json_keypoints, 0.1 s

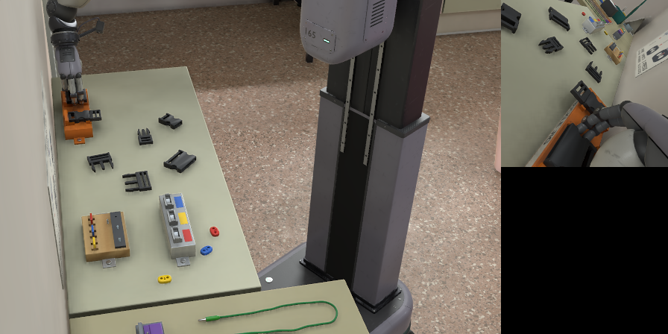R 428 -464 40, -1 1 -100, 55 84 0, 45, tips 12 8 104, 20 65 105, 6 66 105, -8 36 47. Base. Camera 1320 966 1058, -58 -56 -59, -71 70 3
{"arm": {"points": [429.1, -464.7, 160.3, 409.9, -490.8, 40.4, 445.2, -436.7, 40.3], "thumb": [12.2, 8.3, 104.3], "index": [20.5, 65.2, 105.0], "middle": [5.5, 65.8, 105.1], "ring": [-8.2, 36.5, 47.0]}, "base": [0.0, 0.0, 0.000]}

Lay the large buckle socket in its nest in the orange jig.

{"arm": {"points": [428.9, -464.6, 159.3, 413.3, -485.1, 39.4, 441.2, -442.1, 39.3], "thumb": [11.2, 8.3, 104.3], "index": [20.5, 64.2, 105.0], "middle": [5.5, 64.8, 105.1], "ring": [-8.2, 36.1, 47.0]}}
